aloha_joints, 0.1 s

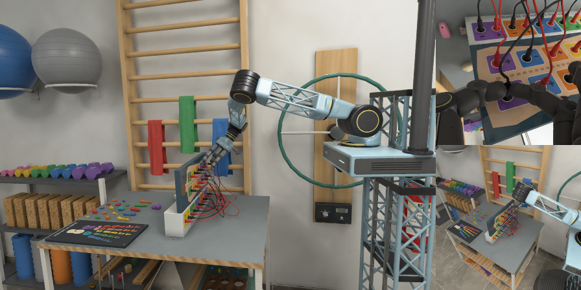R joints -6 70 -67 104 -70 -83 -2, 737 -340 1054, 58 24 -78, 4 94 32, 4, tips 0 -15 158, 30 94 177, 0 12 162, -30 93 177. Torso joints 665. Camera 542 1211 1394, 10 -98 -15, -99 -10 -4
[-0.109, 1.215, -1.167, 1.819, -1.227, -1.443, -0.040, 0.02, 0.000, -0.015, 0.158, 0.030, 0.094, 0.177, 0.000, 0.012, 0.162, -0.030, 0.093, 0.177, 0.665]

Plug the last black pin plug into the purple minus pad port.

[-0.109, 1.215, -1.166, 1.816, -1.225, -1.440, -0.038, 0.00, 0.000, -0.005, 0.151, 0.030, 0.093, 0.177, 0.000, -0.002, 0.154, -0.030, 0.094, 0.177, 0.665]
